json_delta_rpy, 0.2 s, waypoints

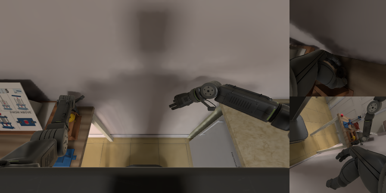R 450 -181 194, 37 2 -93, -31 95 -10, 60, tips 13 3 104, 20 75 106, 5 76 105, -9 34 55, -18 33 50. L 500 466 20, -16 -10 -98, -57 -80 18, 36, tips 13 -15 105, 20 -63 106, 5 -64 105, -8 -33 55, -18 -33 50. Base. Head 0 57. Camera 124 0 790, 54 0 -84, 0 -100 0

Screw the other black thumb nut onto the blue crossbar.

{"right": {"position": {"x": 0.0, "y": 0.1, "z": 0.0}, "rotation": {"roll": 0.1, "pitch": 0.0, "yaw": 0.0}, "thumb": {"thumb_x": 0.1, "thumb_y": 0.1, "thumb_z": 0.0}, "index": {"index_x": 0.0, "index_y": -0.7, "index_z": -0.1}, "middle": {"middle_x": 0.0, "middle_y": 0.7, "middle_z": 0.0}, "ring": {"ring_x": -0.1, "ring_y": 0.0, "ring_z": -0.7}, "little": {"little_x": -0.2, "little_y": 0.0, "little_z": -0.2}}, "left": {"position": {"x": -0.3, "y": 0.1, "z": -2.4}, "rotation": {"roll": 0.0, "pitch": -0.1, "yaw": 0.0}, "thumb": {"thumb_x": -0.3, "thumb_y": 0.5, "thumb_z": 0.0}, "index": {"index_x": 0.0, "index_y": -0.8, "index_z": 0.0}, "middle": {"middle_x": -0.1, "middle_y": -0.4, "middle_z": 0.0}, "ring": {"ring_x": 0.0, "ring_y": 0.1, "ring_z": -0.1}, "little": {"little_x": 0.2, "little_y": 0.0, "little_z": 0.0}}}
